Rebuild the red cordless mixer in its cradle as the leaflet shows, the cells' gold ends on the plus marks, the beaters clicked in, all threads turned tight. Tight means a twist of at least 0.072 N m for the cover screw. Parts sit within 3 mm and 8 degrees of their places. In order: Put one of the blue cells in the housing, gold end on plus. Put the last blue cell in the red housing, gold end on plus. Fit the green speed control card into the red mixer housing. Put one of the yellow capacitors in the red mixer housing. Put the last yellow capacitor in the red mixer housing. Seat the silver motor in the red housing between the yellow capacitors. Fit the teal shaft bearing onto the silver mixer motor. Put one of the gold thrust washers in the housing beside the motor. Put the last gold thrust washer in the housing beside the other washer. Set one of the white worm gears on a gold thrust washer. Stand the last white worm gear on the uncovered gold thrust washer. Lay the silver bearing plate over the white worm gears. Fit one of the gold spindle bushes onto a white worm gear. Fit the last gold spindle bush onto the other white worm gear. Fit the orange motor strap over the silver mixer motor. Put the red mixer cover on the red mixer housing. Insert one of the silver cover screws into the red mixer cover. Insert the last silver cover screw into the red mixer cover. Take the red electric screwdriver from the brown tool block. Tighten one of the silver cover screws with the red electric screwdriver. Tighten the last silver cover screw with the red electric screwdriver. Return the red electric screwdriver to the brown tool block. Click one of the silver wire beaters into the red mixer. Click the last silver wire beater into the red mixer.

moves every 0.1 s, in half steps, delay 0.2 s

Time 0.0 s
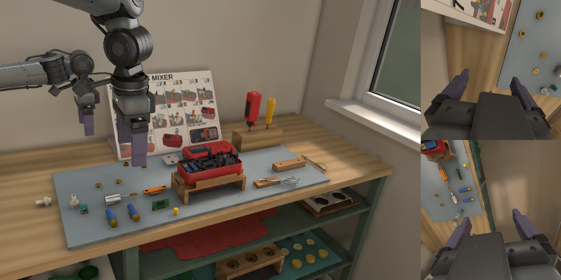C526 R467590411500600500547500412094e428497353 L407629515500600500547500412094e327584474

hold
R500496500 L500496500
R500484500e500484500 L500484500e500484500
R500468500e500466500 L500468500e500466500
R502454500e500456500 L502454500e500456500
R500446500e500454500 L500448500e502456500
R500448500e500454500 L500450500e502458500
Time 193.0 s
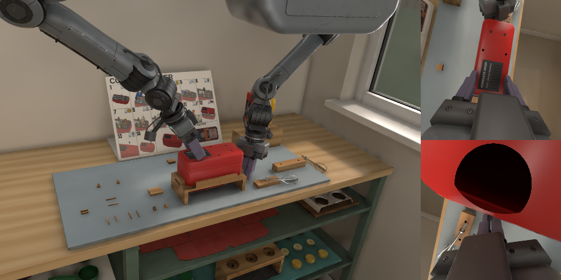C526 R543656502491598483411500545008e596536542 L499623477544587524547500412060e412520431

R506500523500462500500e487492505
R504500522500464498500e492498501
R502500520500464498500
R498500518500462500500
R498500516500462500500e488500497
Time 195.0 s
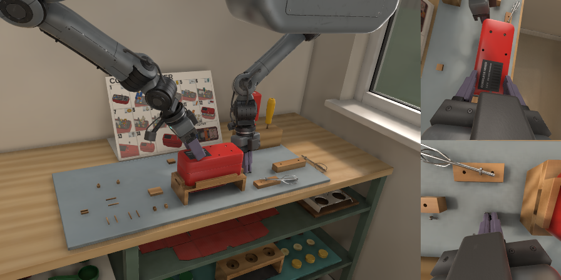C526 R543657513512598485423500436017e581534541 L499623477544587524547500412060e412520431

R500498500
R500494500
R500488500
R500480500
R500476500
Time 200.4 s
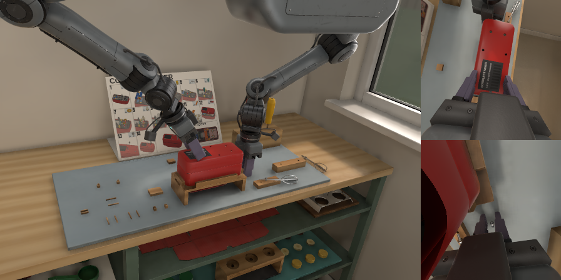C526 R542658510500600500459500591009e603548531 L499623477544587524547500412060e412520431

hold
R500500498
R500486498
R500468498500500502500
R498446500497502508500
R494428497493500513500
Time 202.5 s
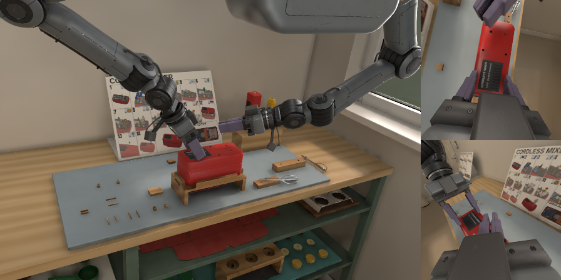C526 R513610495406526523523500597008e639558498 L499623477544587524547500412060e412520431

R487514491502560500500
R492514495500546498500
R498512498498534498500e442514432
R500514498500518500500
R500516498500506500500
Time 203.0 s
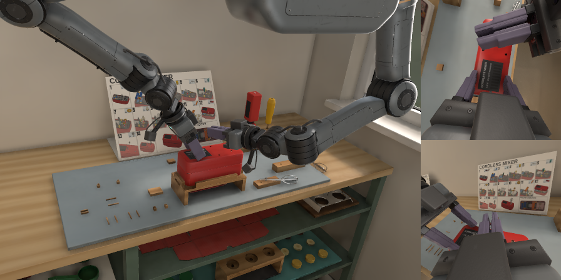C526 R509613492429521568569500572008e620569467 L499623477544586524547500412060e412520431

R502510500
hold
hold
hold
hold
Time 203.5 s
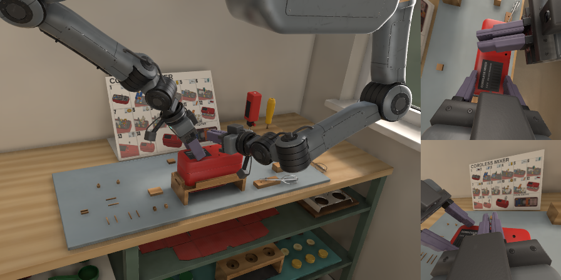C526 R509615492433521571573500568008e618569465 L499623477544587524547500412060e412520431

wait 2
R500504498504500500500
R500508498508500503500
R500510498508500503500
R500510500
R500510500502500500500
R500508500
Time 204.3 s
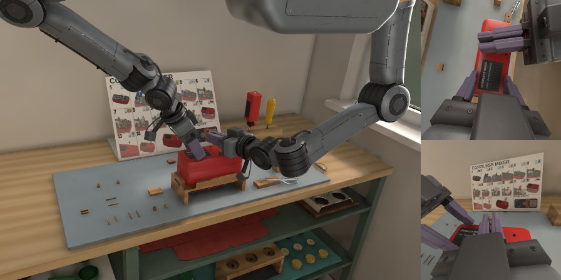C526 R509617492433517572573498568008e616569464 L499623477544587524547500412060e412520431

R500508498
R500506498
R500506500
R500506500
R500506500
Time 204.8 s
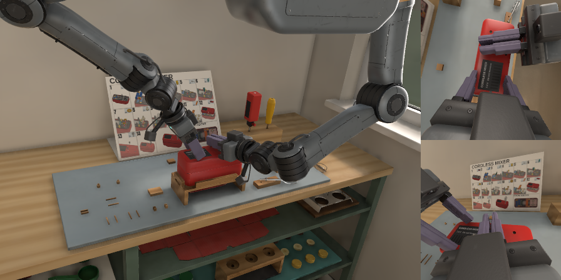C526 R509619492433516572573497568008e614569463 L499623477544587524547500412060e412520431

R500506500
hold
R502502500
hold
hold
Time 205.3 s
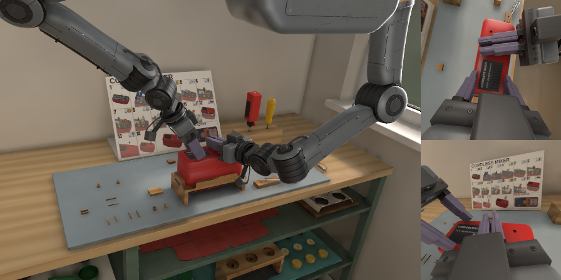C526 R509620492433516572573497568008e614569463 L499623477544587524547500412060e412520431

R500502500
hold
R500502500
R500502500500500500510
hold
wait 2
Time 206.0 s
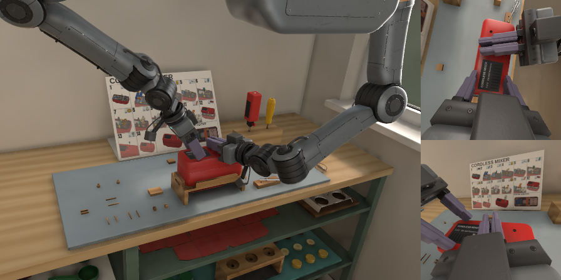C526 R509620492433516572573497568008e614569463 L499623477544587524547500412060e412520431

hold
hold
R500498500
R500486500
R500476500498496498496
R502474500496480496500
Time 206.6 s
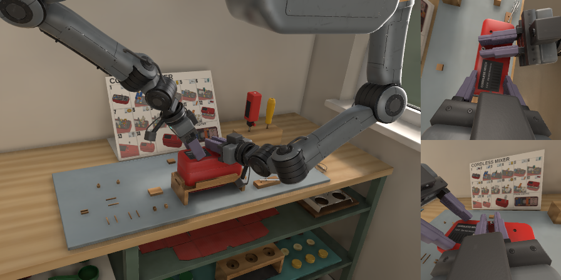C526 R509620492433516572573497568018e614569463 L499623477544587524547500412060e412520431

R502476500493464491500
R510476503489448487500e590470629
R516474502490434483500
R525478507492428481500
R530482505494426479500
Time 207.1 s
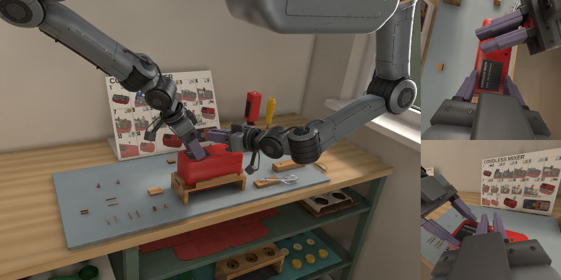C526 R510613492416527547548497588014e634563489 L499623477544587524547500412060e412520431

R534486505496426478500
R537490508498428476500
R543494510502428476500
R547494513504428478500e483424595
R549496515508426479500
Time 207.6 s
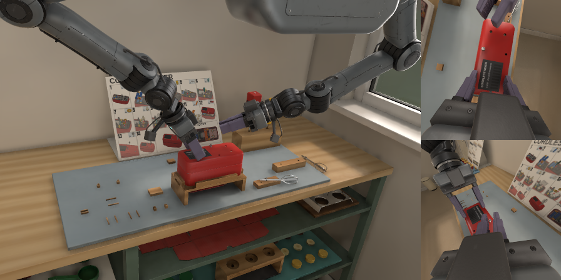C526 R518609494413546486482497598014e644540523 L499623477544587524547500412060e412520431

R550498521510426479500
R550500521512428479500
R552500523516428481500
R552502523518428484500
R552504527519428488500
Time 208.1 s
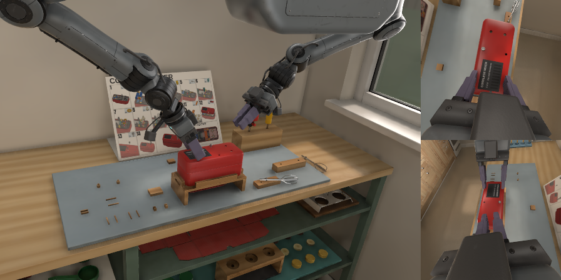C526 R532608498449564443424497565014e632525542 L499623477544587523547500412060e412520431

R551506529521428490500
R551506531521426492500e412458537
R549508533522428496500e417458530
R549512537524428500500
R547514537522428502500
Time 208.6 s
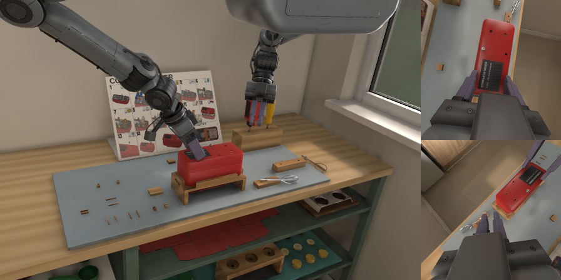C526 R546609506497579439400498503014e610515553 L499623477544587523547500412060e412520431

R545516537522428504500
R545518537521430508500
R542520538519430512500
R539524536517430514500
R535528536517430516500
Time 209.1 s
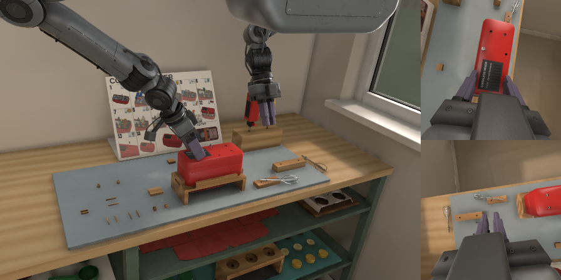C526 R559614516525590465420499439014e599509555 L499623477544587524547500412060e412520431

R533532533512432517500e508486505
R533536531510432519500e530500501
R531542529508432521500e555520493
R528548525504434520500e572530487
R524556524500436520500e578536480
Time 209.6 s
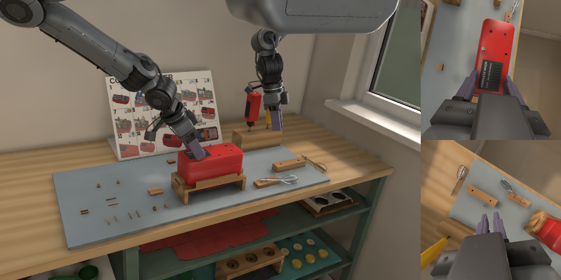C526 R568623525522597494475500403014e605509555 L499623477544587524547500412060e412520431

R520564520498440520500e575536475
R517568516498446518500e563536474
R511566513498454516500e542532478
R505558507497466512500e520526484
R502548504497478508500e510526485
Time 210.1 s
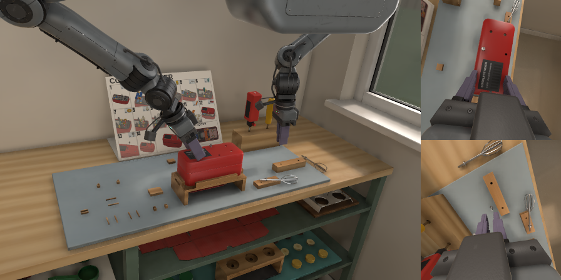C526 R574639531506600502531500405014e621519549 L499623477544587524547500412060e412520431

R500536500497486506500e507524487
R500524498500490504500e507518489
R500512500
hold
hold
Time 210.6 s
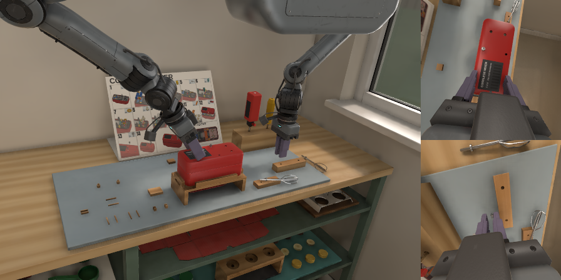C526 R575650531500600501547500412014e623524546 L499623477544587524547500412060e412520431

hold
hold
R502506500498502500500
R502514500498506500500
R502518498500506500500
R502518498500506500500
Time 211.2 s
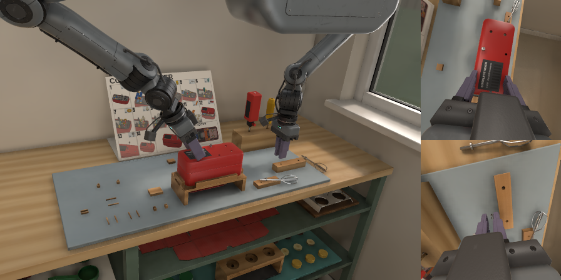C526 R575651532500600500546500411014e623525546 L499623477544587524547500412060e412520431

R502518500
R502518500500502500500
R502518500
R500516500
R500512500
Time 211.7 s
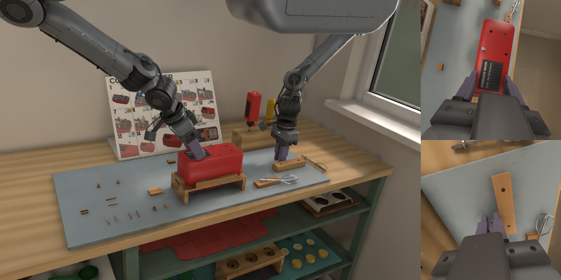C526 R575656531500600500542500409014e621528545 L499623477544587524547500412060e412520431

R500508500500500500486
hold
hold
hold
R502500498
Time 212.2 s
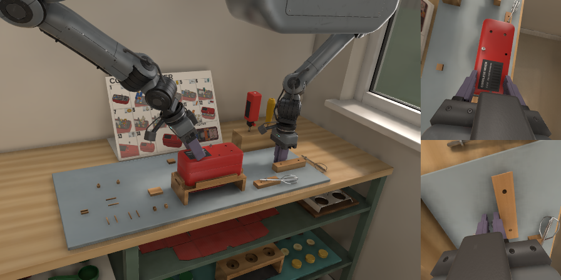C526 R575658532500600500542500409008e620529544 L499623477544587524547500412060e412520431

R502488498
R502472500500502500500
R500452502502510498500
R498438498503520494500
R495434491503536488500
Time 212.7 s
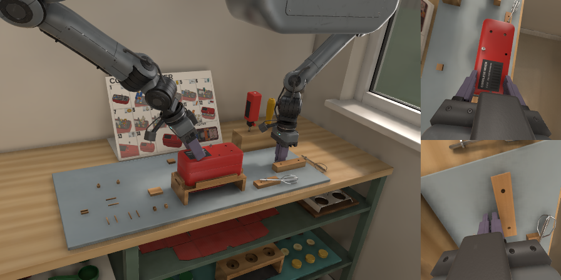C526 R575654531500600500541500409008e623526545 L499623477544587524547500412060e412520431

R489432485504552484500
R484438478502560480500
R483444472500564478500
R479452466496568478500
R475458465494568477500e439500512
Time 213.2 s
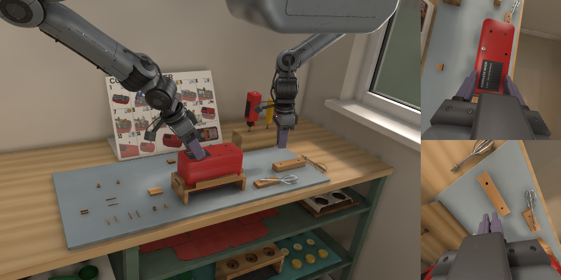C526 R572636528513599500499500400008e619524547 L499623477544587524547500412060e412520431

R474462461492568479500e430480521
R472464461490568479500e435466524
R470466459486570481500e452472515
R466468456483570484500e473480509
R464472454483568486500e496492504
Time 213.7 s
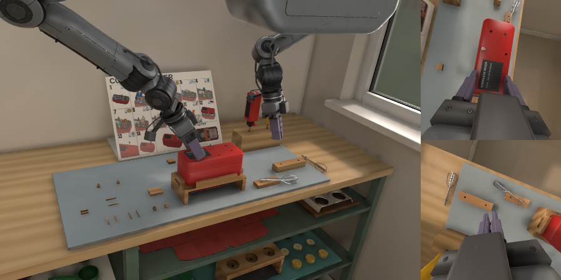C526 R565625518526594480438500421008e604519552 L499623477544587524547500412060e412520431

R464476456481568488500e517510496
R462476458479570492500e537516492
R460478458479570494500
R456480457478570498500
R456482459478570500500
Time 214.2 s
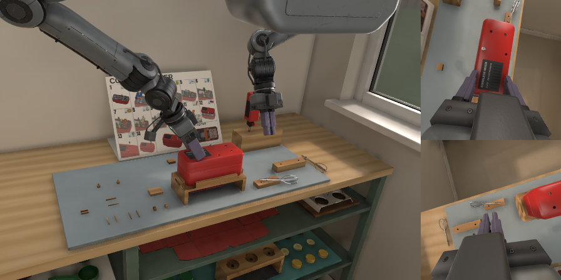C526 R555618506512586450403500476008e610521551 L499623477544587524547500412060e412520431

R456482459478570504500
R454484461479570506500
R453486463481570510500
R451486467483570512500
R453488469482570514500
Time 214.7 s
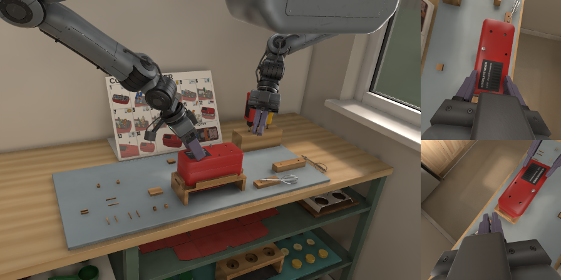C526 R542613495472573438409500541008e630528541 L499623477544587524547500412060e412520431

R453490471484572517500
R455490471488572519500
R456492474490572521500
R458494478494572523500
R460496480496572524500
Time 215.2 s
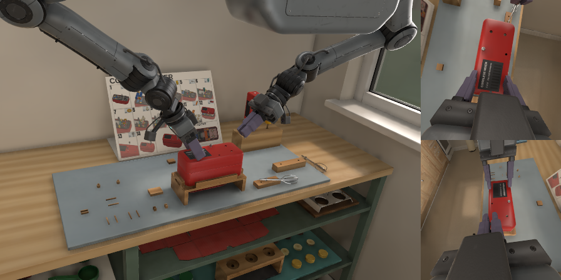C526 R529609486427558462454500589008e647537523 L499623477544587524547500412060e412520431

R464498480500574522500
R468500483502574520500
R471504485504574520500e456582353
R477508488508574521500e433574343
R483512486510568517500
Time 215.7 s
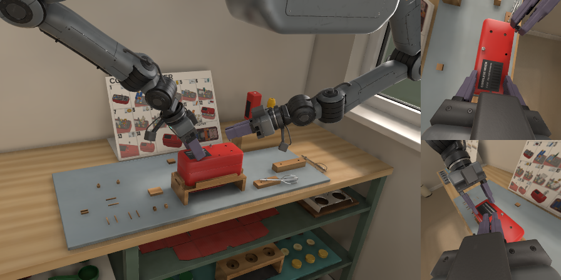C526 R519609482410539518520501598008e645556491 L499623477544587524547500412060e412520431

R489514489511562513500
R494516495511550511500
R498518496507538507500
R500518498504522502500
R500518498502508500500
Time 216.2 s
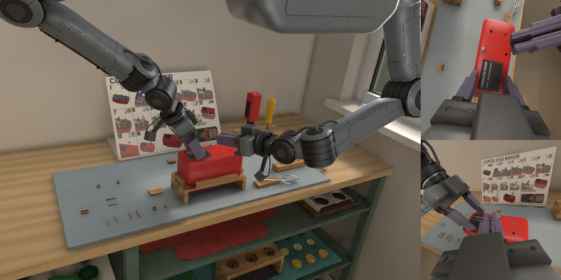C526 R515612480429522567569500573008e625566457 L499623477544587524547500412060e412520431

hold
R500504500
hold
hold
hold
hold
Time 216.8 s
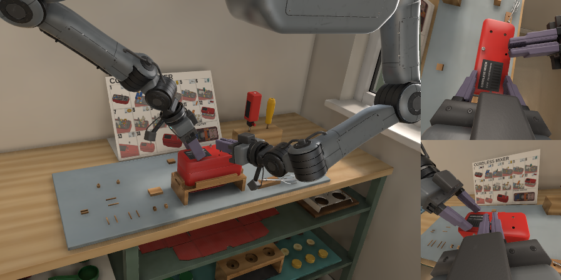C526 R515615480433521572573500568008e622566454 L499623477544587524547500412060e412520431

hold
R500502498507500507500
R500504498515500512500
R500506498515500512500
R500508500511500509500
R500508500e491498485
R502506500e499496486
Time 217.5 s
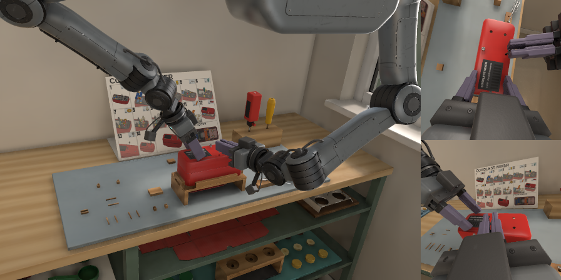C526 R515616479432509573573499568008e617567452 L499623477544587524547500412060e412520431

R502506498e499498492
R500508500
R500506500
R500506500
R500508500
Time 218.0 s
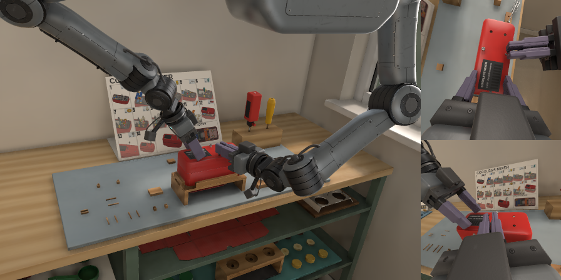C526 R515618479432508573573499568008e616566450 L499623477544587524547500412060e412520431

R500506500
hold
hold
R500498500
R500492500
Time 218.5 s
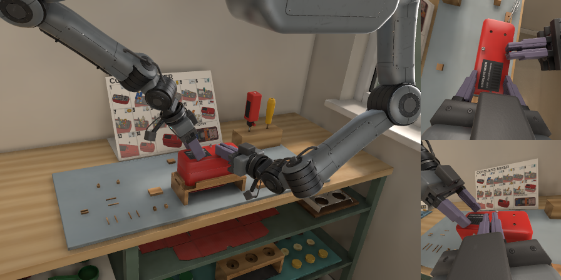C526 R515619479432507573573499568008e616566450 L499623477544587524547500412060e412520431

R500486500
R502486500
R502486500
R500486500
R500490500
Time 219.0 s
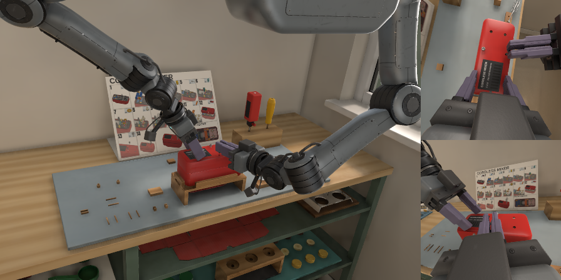C526 R515616479432508573573499568008e618566451 L499623477544587524547500412060e412520431

hold
hold
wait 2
R500504500
R502508500498500500500
R502510500
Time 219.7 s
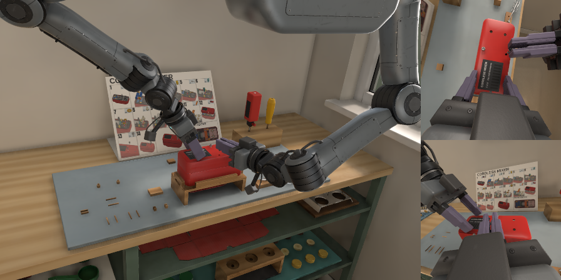C526 R515615479432508573573499568008e619566451 L499623477544587524547500412060e412520431

R502512500498500498500
R500510500
R500506500
R500506500
R500506500
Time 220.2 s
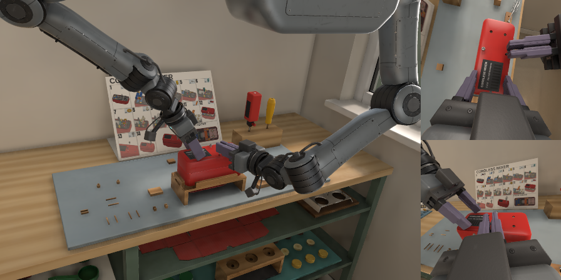C526 R516618479432510573573499568008e618566450 L499623477544587524547500412060e412520431

R500506500
R502506500
R502506500
R500506500
R500506500
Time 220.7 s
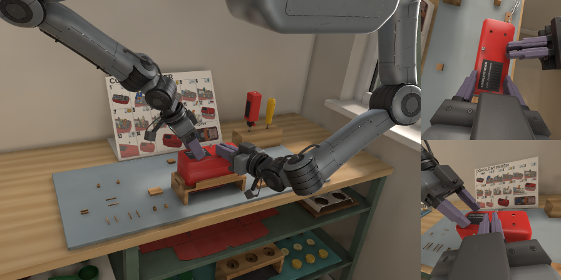C526 R516619479432509573573499568008e617566450 L499623477544587524547500412060e412520431

hold
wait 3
R502502500
hold
R502502500500500500510
hold
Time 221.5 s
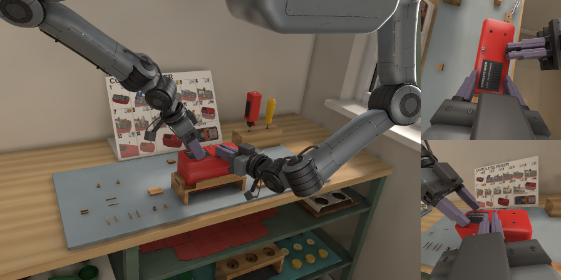C526 R515620479432510573573499568008e616566450 L499623477544587524547500412060e412520431

hold
hold
hold
hold
R500498500
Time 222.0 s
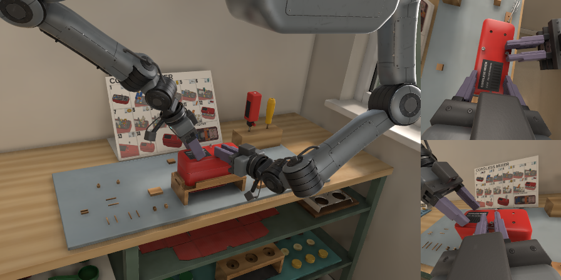C526 R516620479432509573573499568018e616566450 L499623477544587524547500412060e412520431

R500488500
R500474500
R504458504
R507446513500500500540
R517446534500500500540
R527454555498502500540e549496549
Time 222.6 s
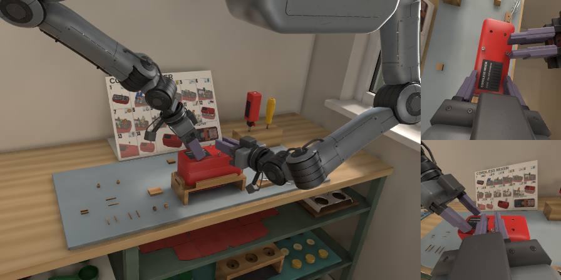C526 R516612481432510573573499568018e623565452 L499623477544587524547500412060e412520431

R537472576493506493540
R543488589485510486540
R547500595481512484533
R549510593479514484500
R547518591478516484500e528490539
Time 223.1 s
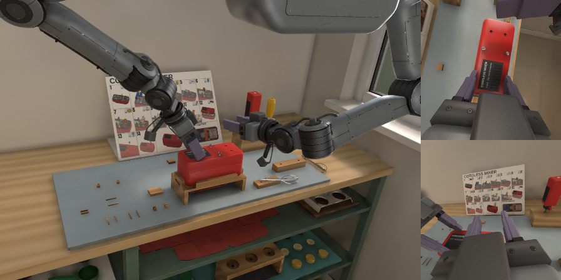C526 R527605502439523575577499563060e636563465 L499623477544587524547500412060e412520431

R547522591476516484500e524490543
R549524593476516484500e522490544
R549528589477514486500
R547532589479512488500
R546534587481512490500
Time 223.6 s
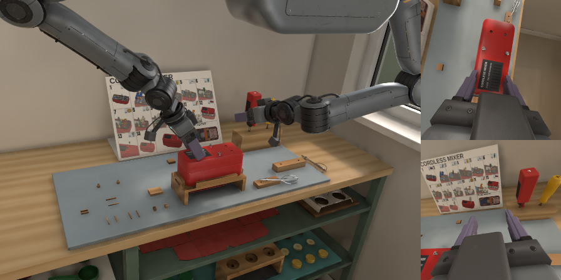C526 R540611527455548575586500552065e643560477 L499623477544587524547500412060e412520431

R542534583487508493500
R537534574
R530530559
R522526542
R514522525
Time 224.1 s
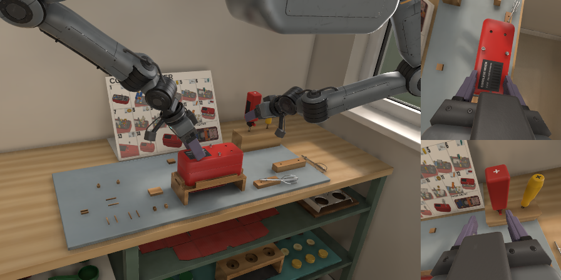C526 R551621548462557573588500547065e648555488 L499623477544587524547500412060e412520431

R507516513
R502508502
hold
hold
R502500500
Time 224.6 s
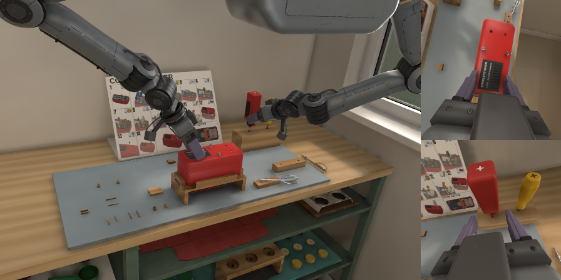C526 R552624552461557572588500547065e648555490 L499623477544587524547500412060e412520431

hold
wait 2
R492502515500502500500
R485504533e482506520
R480502536
R485504531
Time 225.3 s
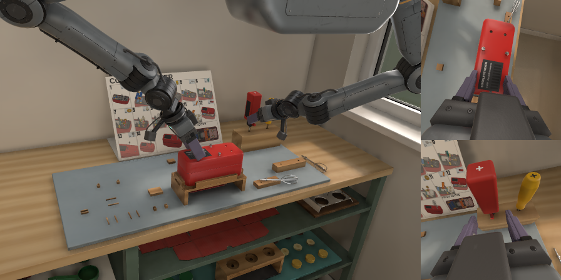C526 R551625554462557573589500546065e646555492 L499623477544587524547500412060e412520431

R487504527
R489502525
R490502521
R492502515
R495500512500502500500
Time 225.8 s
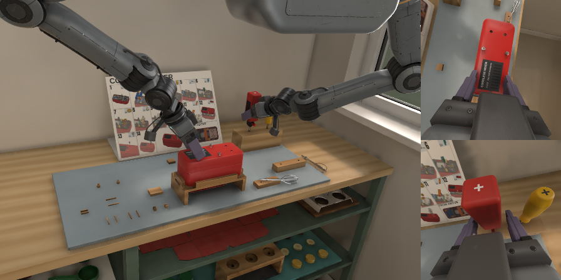C526 R547625562462557573589500546065e642557495 L499623477544587524547500412060e412520431

R497500508500502500471
hold
hold
hold
hold
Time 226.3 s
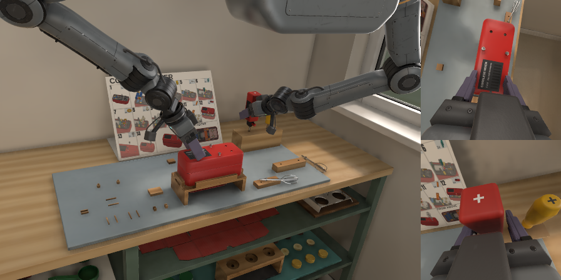C526 R546625565463557573589500545065e641557495 L499623477544587524547500412060e412520431

hold
hold
R502488500
R502472500
R500446500
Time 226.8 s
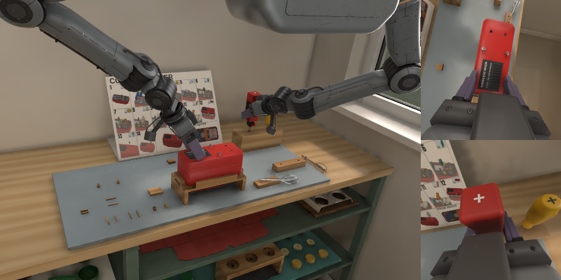C526 R546625565463557573589500545046e641557495 L499623477544587524547500412060e412520431

R500424500
R498404496500498500500e530474517
R495390487500496500500e528474519
R485390466500496500500e517486508
R476400441500494500500
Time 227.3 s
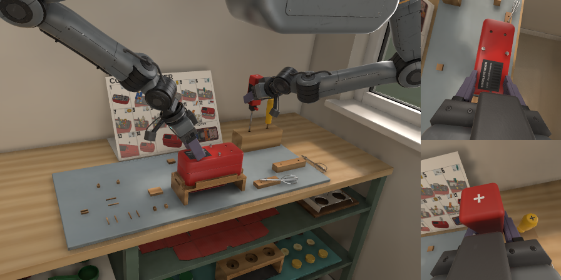C526 R546603563462558572588500547046e649552499 L499623477544587524547500412060e412520431

R468418420502492500500
R461432408502492500500
R458448397500492500500
R456460393500492500500
R455470389500492500500e425546360
